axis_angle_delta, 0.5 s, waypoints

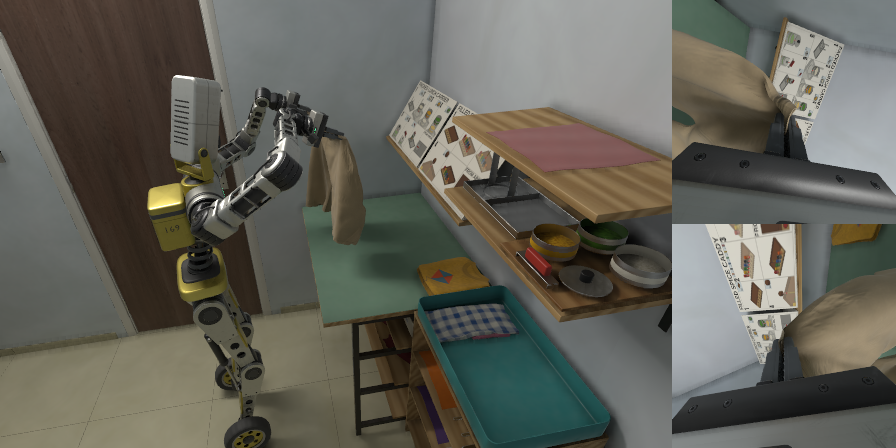R 536 -46 1376, 91 5 -41, -41 -3 -91, 4. L 538 263 1376, 91 -8 -40, 40 -4 92, 3. Base. Camera 72 -1263 1826, 28 80 -53, 93 -36 -5

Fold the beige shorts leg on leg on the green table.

right position: 0.9 1.0 0.0; rotation: 0.11 -0.25 0.96 0.6; gripper: 0.5
left position: 0.5 1.0 0.0; rotation: 0.00 0.00 1.00 1.0; gripper: 0.5
base: 0.0 0.0 0.0
